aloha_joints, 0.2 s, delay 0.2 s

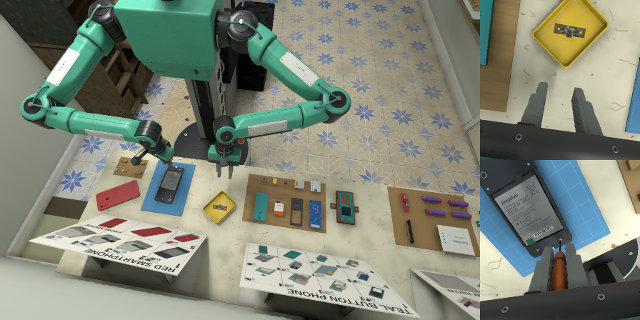R joints 75 22 -93 111 -106 86 111, 454 -7 883, -1 1 -100, -35 -93 -1, 15. L joints 62 59 -77 130 -126 84 70, 488 241 918, 34 0 -94, -1 -100 0, 31. Torso joints 658. Base. Camera 868 372 1751, -47 -9 -88, -15 99 -2
[1.082, 1.024, -1.341, 2.271, -2.208, 1.462, 1.222, 0.28, 1.304, 0.381, -1.628, 1.938, -1.852, 1.502, 1.934, 0.13, 0.658, 0.000, 0.000, 0.000]

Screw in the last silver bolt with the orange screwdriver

[1.083, 1.024, -1.341, 2.272, -2.207, 1.463, 1.222, 0.28, 1.254, 0.382, -1.575, 1.944, -1.887, 1.555, 2.559, 0.00, 0.658, 0.000, 0.000, 0.000]
